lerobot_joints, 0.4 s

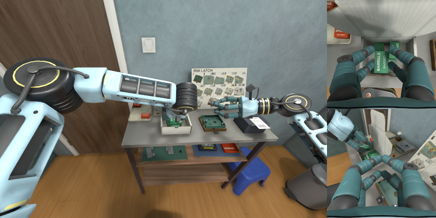R joints 45 53 -26 95 -64 66 -139, 551 -176 143, 31 89 -34, 95 -32 1, 0, tips 19 -5 130, 19 8 130, -19 6 130, -19 -7 131. L joints 118 12 -108 97 -101 80 3, 537 15 89, 58 15 -80, 17 -98 -6, 25, tips 19 21 131, 19 -21 131, -19 -22 132, -19 21 131. Torso joints 450. Base. Camera 140 10 428, 79 10 -61, 13 -99 0
{"right_j1.pos": 45.4, "right_j2.pos": 53.3, "right_j3.pos": -25.6, "right_j4.pos": 95.1, "right_j5.pos": -63.8, "right_j6.pos": 66.3, "right_j7.pos": -139.1, "right_grip.pos": 0, "right_thumb_x.pos": 18.6, "right_thumb_y.pos": -5.3, "right_thumb_z.pos": 130.3, "right_index_x.pos": 18.6, "right_index_y.pos": 7.6, "right_index_z.pos": 130.5, "right_middle_x.pos": -18.6, "right_middle_y.pos": 5.9, "right_middle_z.pos": 130.5, "right_ring_x.pos": -18.6, "right_ring_y.pos": -7.1, "right_ring_z.pos": 130.7, "left_j1.pos": 118.4, "left_j2.pos": 12.4, "left_j3.pos": -108.1, "left_j4.pos": 97.0, "left_j5.pos": -100.5, "left_j6.pos": 80.1, "left_j7.pos": 3.5, "left_grip.pos": 22, "left_thumb_x.pos": 18.5, "left_thumb_y.pos": 20.5, "left_thumb_z.pos": 130.9, "left_index_x.pos": 18.6, "left_index_y.pos": -20.7, "left_index_z.pos": 131.1, "left_middle_x.pos": -18.6, "left_middle_y.pos": -21.8, "left_middle_z.pos": 131.5, "left_ring_x.pos": -18.6, "left_ring_y.pos": 21.4, "left_ring_z.pos": 131.0, "t1.pos": 450.3, "forward.pos": 0.0, "left.pos": 0.0, "turn_left.pos": 0.0}

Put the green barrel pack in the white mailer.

{"right_j1.pos": 45.3, "right_j2.pos": 53.3, "right_j3.pos": -25.6, "right_j4.pos": 95.1, "right_j5.pos": -63.8, "right_j6.pos": 66.3, "right_j7.pos": -139.1, "right_grip.pos": 0, "right_thumb_x.pos": 18.6, "right_thumb_y.pos": -3.0, "right_thumb_z.pos": 129.4, "right_index_x.pos": 18.6, "right_index_y.pos": 4.6, "right_index_z.pos": 128.5, "right_middle_x.pos": -18.6, "right_middle_y.pos": 2.5, "right_middle_z.pos": 128.7, "right_ring_x.pos": -18.6, "right_ring_y.pos": -3.3, "right_ring_z.pos": 129.1, "left_j1.pos": 115.4, "left_j2.pos": 11.8, "left_j3.pos": -110.7, "left_j4.pos": 96.8, "left_j5.pos": -103.9, "left_j6.pos": 77.6, "left_j7.pos": 5.6, "left_grip.pos": 22, "left_thumb_x.pos": 18.5, "left_thumb_y.pos": 20.7, "left_thumb_z.pos": 130.9, "left_index_x.pos": 18.6, "left_index_y.pos": -20.3, "left_index_z.pos": 130.6, "left_middle_x.pos": -18.6, "left_middle_y.pos": -11.8, "left_middle_z.pos": 128.5, "left_ring_x.pos": -18.6, "left_ring_y.pos": 12.8, "left_ring_z.pos": 128.3, "t1.pos": 450.3, "forward.pos": 0.0, "left.pos": 0.0, "turn_left.pos": 0.0}
